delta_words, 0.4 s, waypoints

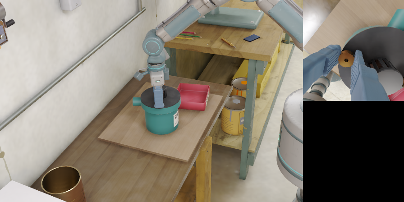R -26 847 1276, 1 100 0, -5 0 100, 24. Base. Camera 1017, -4 55 83, 100 6 0

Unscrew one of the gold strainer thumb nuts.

R left 4 near 2 tipnear 1 ccw 20 close 24 B500500500
